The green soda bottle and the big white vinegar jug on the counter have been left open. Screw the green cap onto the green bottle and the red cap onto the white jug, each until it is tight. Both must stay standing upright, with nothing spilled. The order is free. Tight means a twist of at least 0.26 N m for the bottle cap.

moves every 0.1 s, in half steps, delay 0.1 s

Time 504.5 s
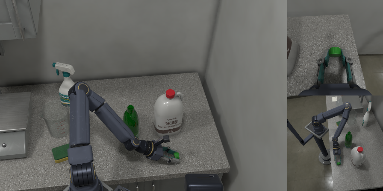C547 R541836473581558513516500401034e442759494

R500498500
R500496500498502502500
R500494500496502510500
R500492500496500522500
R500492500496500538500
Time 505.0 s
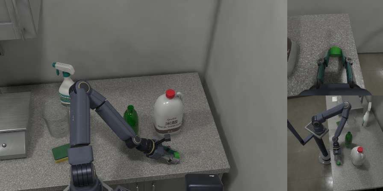C547 R541835473576564511515500401034e446750491

R500494500494500548500
R502492500494500540500
R502492500496500528500
R502496500496500524500
R500500500496500522500
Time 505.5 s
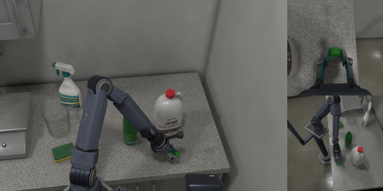C547 R541834473550586507514499401034e471722465

R502496500498500520500
R502494500498500520500e578480400
R504496500496498524500
R504496500496500532500
R500500502496500538500
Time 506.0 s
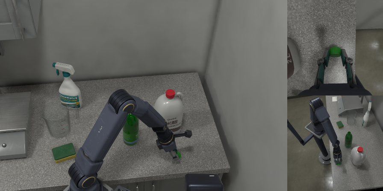C547 R542832473530595502515498401034e492719440

R500500502496500538500
R502504502494500548500
R504506502492500562500
R504506502492500568500
R504508500492500566500
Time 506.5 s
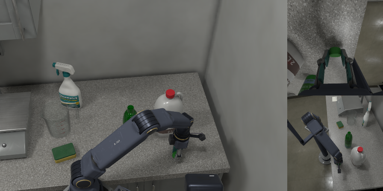C547 R543832473473596496515500401034e512733432

R504514500492500558500
R502516500492500548500
R500514500492500532500
R500514500496500516500
R500510500498500506500
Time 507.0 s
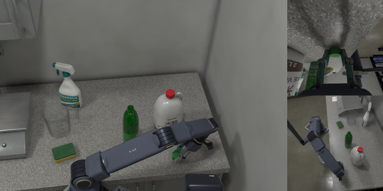C547 R544836473444582491515500401034e524754436

R498508500498500502524
hold
R500502500
hold
hold
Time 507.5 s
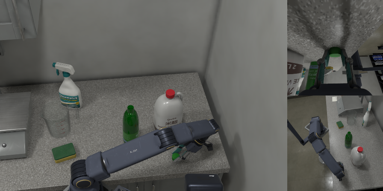C547 R544836473444582491515500401037e525755436

hold
hold
hold
hold
hold
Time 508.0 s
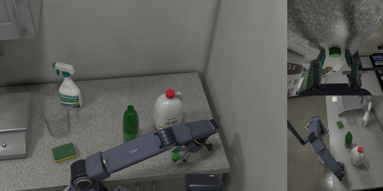C547 R544836473444582491515499401058e525755436

R500498500502500498500
R500496500502500494500
R500494500504500482500
R500492500506500470500
R500490500506500462500
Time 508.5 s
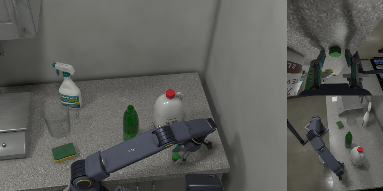C547 R544835473455589493515500401058e521747434

R500488500506500458500
R500488500506500458500
R500490500506500460500
R500494500506500464500
R500496500506500470500
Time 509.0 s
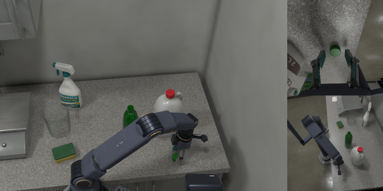C547 R544833473492600499516500401058e508729432

R500498502502500482500
hold
hold
hold
hold
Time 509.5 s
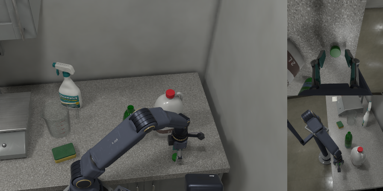C547 R544832474500600500516500401058e505726432

hold
hold
R498510498502500500491
R496520496
R496520498
